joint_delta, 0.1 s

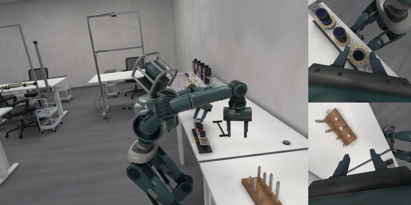R joints 140 40 -129 74 -55 97 114, 499 -315 267, 1 1 -100, -100 3 -1, 55. L joints 78 68 -67 129 -52 86 -63, 269 164 125, -36 -49 -79, -81 59 1, 54. Torso joints 319. Base. Camera 460 -1242 747, -32 89 -32, 95 30 -11

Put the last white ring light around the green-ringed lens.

L485504493503485491490490 B500500500
